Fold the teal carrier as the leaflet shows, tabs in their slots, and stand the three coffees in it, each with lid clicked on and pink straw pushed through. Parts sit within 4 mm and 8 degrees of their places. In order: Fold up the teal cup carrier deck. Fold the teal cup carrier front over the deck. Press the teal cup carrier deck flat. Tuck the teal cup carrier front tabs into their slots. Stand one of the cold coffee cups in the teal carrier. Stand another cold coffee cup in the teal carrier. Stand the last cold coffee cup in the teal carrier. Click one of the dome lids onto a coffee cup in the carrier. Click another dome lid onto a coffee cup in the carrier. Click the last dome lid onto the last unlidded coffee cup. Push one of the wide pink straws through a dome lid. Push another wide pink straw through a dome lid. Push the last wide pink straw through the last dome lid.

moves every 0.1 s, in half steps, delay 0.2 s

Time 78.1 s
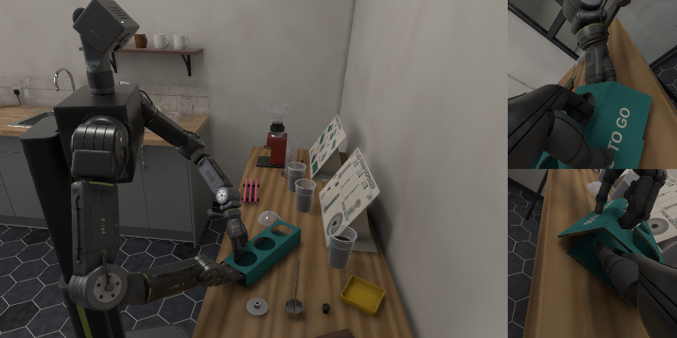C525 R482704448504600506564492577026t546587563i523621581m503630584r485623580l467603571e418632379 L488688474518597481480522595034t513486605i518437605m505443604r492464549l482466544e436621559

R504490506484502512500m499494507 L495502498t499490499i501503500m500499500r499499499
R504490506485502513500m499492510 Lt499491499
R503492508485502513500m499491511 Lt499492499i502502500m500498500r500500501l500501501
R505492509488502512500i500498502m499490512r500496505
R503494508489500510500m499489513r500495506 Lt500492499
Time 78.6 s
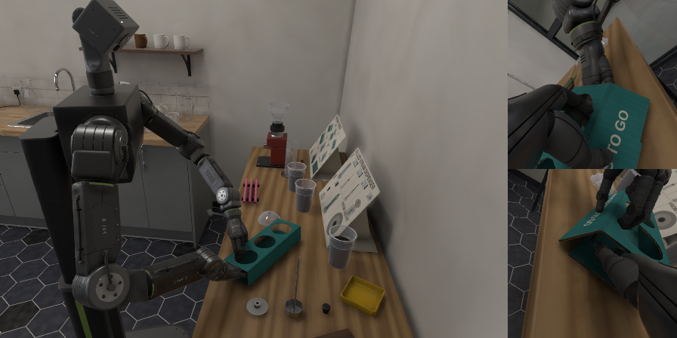C525 R482702447499600499565501576028t546587563i523622580m503634579r485626577l467603571e419633380 L488688474518597481479522595033t512486604i518438605m505443604r491464547l482465543e436621558

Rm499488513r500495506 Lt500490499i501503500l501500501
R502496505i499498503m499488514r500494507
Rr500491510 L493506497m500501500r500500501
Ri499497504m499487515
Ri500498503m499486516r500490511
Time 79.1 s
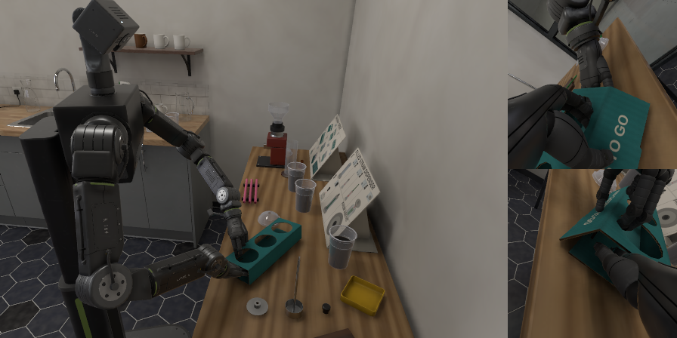C525 R482702448496600497565505576029t546587563i523622580m503634578r485626577l467603571e420633381 L488688474518597481479523595034t513487605i518438605m505442604r492464549l482466544e436621559

Ri500497503m499485516
R502498505492502508500m499485517r500489512
R502500505493500506500i499497503m499484517
R503502503497500503500m499483518r499488512 Lr500500499
R503506503499500502500m499482518r499488512 L495506498498504499500
R504508502502500501500m499481519r499488512 L496506498498506499500l500500499
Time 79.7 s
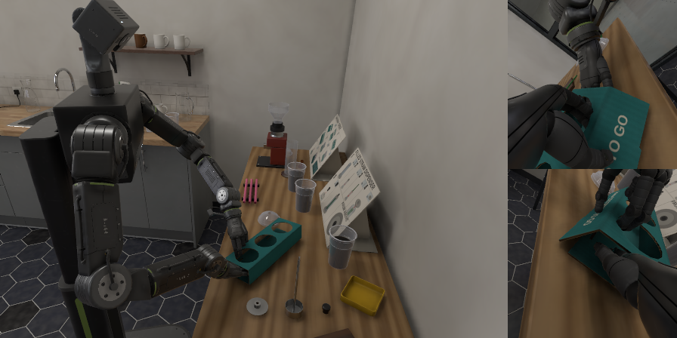C525 R482702448498600498565503576028t546587563i523621581m504633580r486624578l467603571e420633381 L488688474518597481479523595034t512487605i518438605m505443604r492464549l482466545e436621558

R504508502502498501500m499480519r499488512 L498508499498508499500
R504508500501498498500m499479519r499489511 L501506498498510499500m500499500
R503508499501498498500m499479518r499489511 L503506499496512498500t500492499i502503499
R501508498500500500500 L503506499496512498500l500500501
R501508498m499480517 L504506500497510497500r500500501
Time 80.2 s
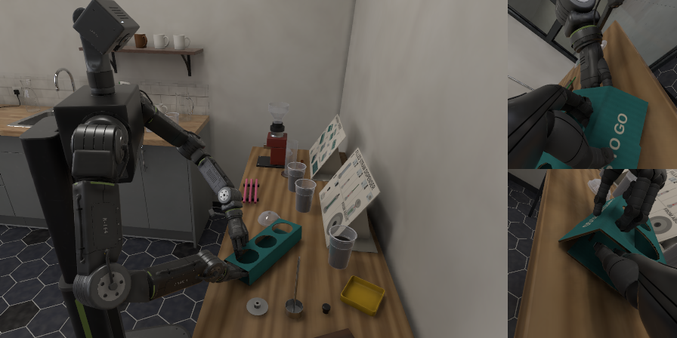C525 R483703449503600505564494577025t546587563i522619583m504630584r486621582l467603571e420632380 L489688474517596480483523596033t514486605i518437606m505443604r492464548l482466544e436621558

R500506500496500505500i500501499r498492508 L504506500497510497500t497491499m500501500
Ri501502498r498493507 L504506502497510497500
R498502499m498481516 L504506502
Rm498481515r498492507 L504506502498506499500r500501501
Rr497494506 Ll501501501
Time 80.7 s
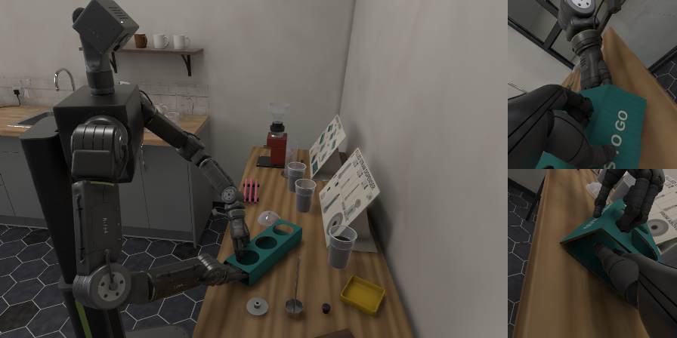C525 R484704448505600508563491577025t546587563i522620582m504628586r486620584l467603571e420632379 L490689474517596477490525596033t518485604i519436605m505443604r492464549l482466545e436622556

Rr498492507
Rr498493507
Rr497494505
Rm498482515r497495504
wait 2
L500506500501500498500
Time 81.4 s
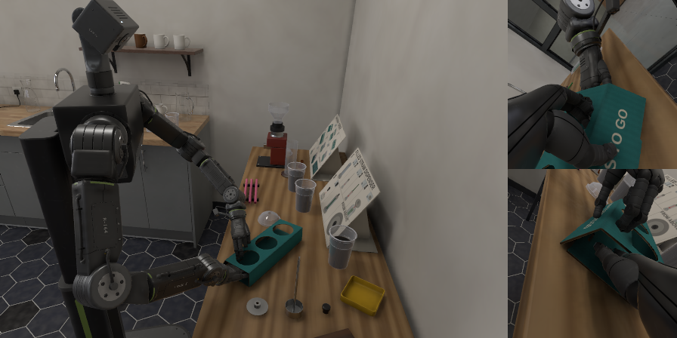C525 R484704448504600508563491577025t546587563i523621581m504628586r485620584l467603571e420632379 L490689474516596477491524597032t519484604i519435605m505443604r492465550l482467546e436622555

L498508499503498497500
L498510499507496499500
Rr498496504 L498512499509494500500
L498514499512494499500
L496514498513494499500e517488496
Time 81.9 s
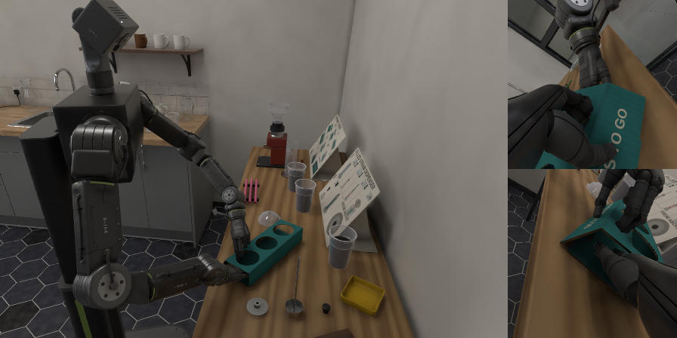C525 R484704448504600508563491577025t546587563i523621581m503629586r485620584l467603571e420632379 L490689474517597481489521597031t519483604i519435605m505443604r492465550l482467546e437622556

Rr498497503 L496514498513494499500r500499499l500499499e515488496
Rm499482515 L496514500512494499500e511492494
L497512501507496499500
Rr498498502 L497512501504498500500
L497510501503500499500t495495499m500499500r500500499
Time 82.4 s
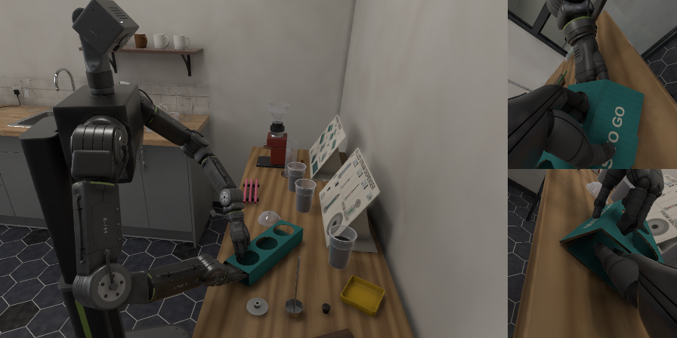C525 R484704448504600508563491577025t546587563i523621581m503629586r485620583l467603571e420632379 L490690475517598491483512598030t518482604i519436605m505443604r492465550l482466545e440619555

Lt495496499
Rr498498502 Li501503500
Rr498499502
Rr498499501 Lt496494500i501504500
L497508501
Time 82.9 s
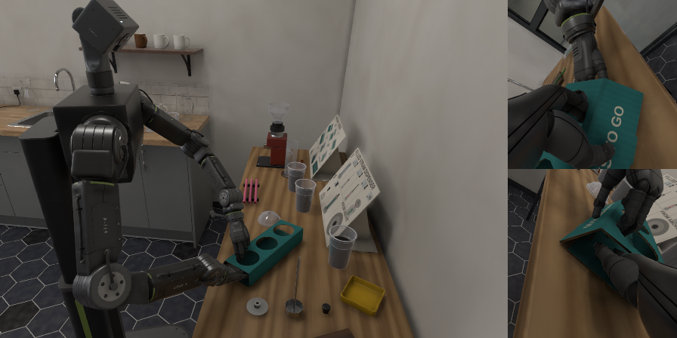C525 R484704448504600507563491577025t546587563i523621581m504629586r485620583l467603571e420632379 L490690475517598492482511598030t518482604i519437605m505442604r492465549l482466545e441619555

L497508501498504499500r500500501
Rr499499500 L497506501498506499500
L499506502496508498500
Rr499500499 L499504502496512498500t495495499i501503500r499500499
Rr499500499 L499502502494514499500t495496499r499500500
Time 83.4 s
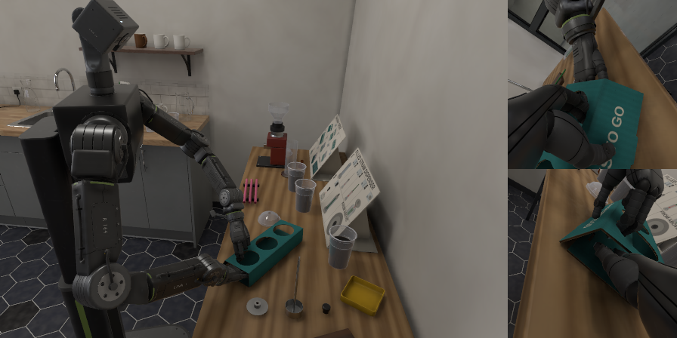C525 R484704448505600507563491577025t546587563i523621581m504629586r484620584l467603571e420632379 L490690475517598492484511598030t518482604i519437605m505442604r492465550l482466545e441618555

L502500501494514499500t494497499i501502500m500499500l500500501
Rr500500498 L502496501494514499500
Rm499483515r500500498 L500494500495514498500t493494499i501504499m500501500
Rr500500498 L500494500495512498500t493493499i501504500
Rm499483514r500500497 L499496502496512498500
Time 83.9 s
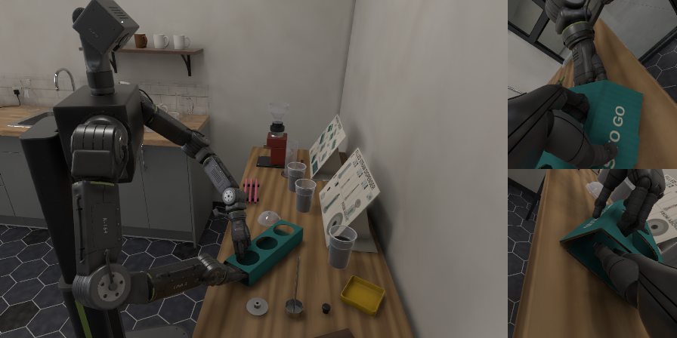C525 R484704448505600507563491577025t546587563i523621581m504628586r485620584l467603571e420632379 L491690474516598487491514599033t520484604i519436605m505441604r491465550l482466545e441618555

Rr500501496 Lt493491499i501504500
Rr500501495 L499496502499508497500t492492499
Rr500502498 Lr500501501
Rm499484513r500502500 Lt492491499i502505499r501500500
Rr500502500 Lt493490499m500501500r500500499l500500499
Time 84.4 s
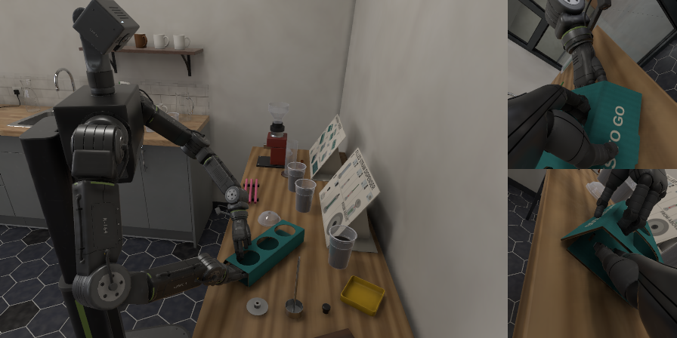C525 R484704448505600507563492577025t546587563i523621581m504628586r485621580l467603571e420632379 L491689474515598485497515599032t521484604i518436605m505443604r491465550l482466545e441619554

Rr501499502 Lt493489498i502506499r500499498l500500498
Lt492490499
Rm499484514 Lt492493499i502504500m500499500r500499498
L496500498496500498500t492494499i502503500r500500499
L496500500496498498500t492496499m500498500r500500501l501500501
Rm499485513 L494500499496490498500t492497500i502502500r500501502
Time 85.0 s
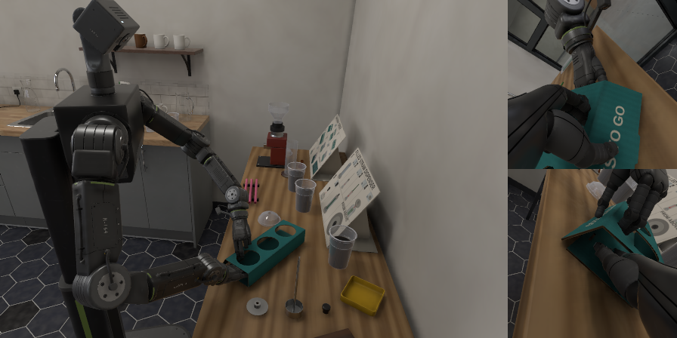C525 R484704448505600507563492577025t546587563i523621581m503628586r485622581l467603571e420632379 L491689475516598485497515599031t521483604i518436605m505443604r491464548l482466544e441618554

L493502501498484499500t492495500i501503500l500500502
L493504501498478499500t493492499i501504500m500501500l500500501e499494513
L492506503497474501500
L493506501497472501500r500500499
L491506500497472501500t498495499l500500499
